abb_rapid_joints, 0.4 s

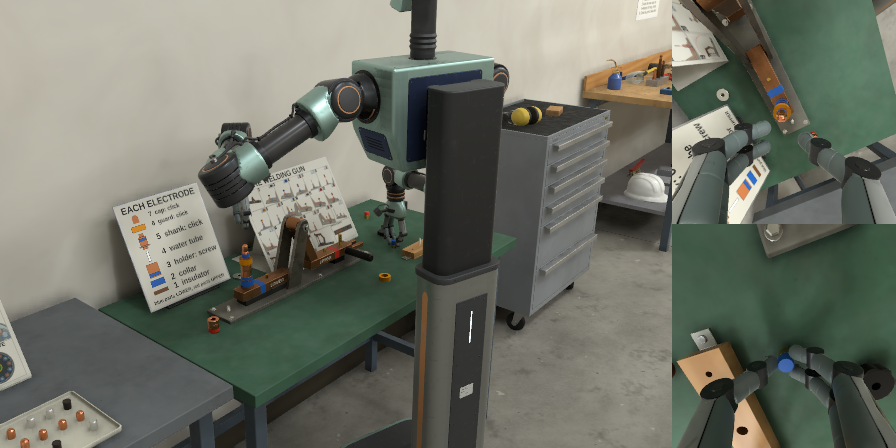R joints 5 0 84 0 -89 0, 442 -237 26, 0 0 -100, 100 0 0, 10, tips 0 -15 146, 12 14 147, -12 12 147. L joints -12 65 129 64 -96 21, 343 364 260, -1 -2 -100, -97 25 1, 29, tips 0 24 145, 12 -22 146, -12 -22 146. Torso joints 825. Base. Camera -1293 1143 940, 78 -51 -36, -55 -83 -1
T_ROB_R: MoveAbsJ [4.6,0.0,84.2,-0.2,-88.8,-0.2], vmax, fine, tool0;
T_ROB_R: g_MoveTo 10.5;
T_ROB_R: Set_thumb [0.0,-14.7,145.9];
T_ROB_R: Set_index [11.5,13.5,147.1];
T_ROB_R: Set_middle [-11.5,12.1,147.1];
T_ROB_L: MoveAbsJ [-11.7,64.6,129.3,64.2,-96.1,20.7], vmax, fine, tool0;
T_ROB_L: g_MoveTo 29.1;
T_ROB_L: Set_thumb [0.0,23.9,145.1];
T_ROB_L: Set_index [11.5,-22.3,146.5];
T_ROB_L: Set_middle [-11.5,-22.3,146.3];
Set_torso [825.2];
Set_base [0.0,0.0,0.0];

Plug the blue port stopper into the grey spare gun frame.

T_ROB_R: MoveAbsJ [4.7,0.0,84.3,-0.2,-88.9,-0.2], vmax, fine, tool0;
T_ROB_R: g_MoveTo 0.0;
T_ROB_R: Set_thumb [0.0,-4.7,142.9];
T_ROB_R: Set_index [11.5,5.3,145.1];
T_ROB_R: Set_middle [-11.5,8.8,145.1];
T_ROB_L: g_MoveTo 29.2;
T_ROB_L: Set_thumb [0.0,24.2,145.3];
T_ROB_L: Set_index [11.5,-22.8,146.3];
T_ROB_L: Set_middle [-11.5,-22.4,146.2];
Set_base [0.0,-0.1,0.0];
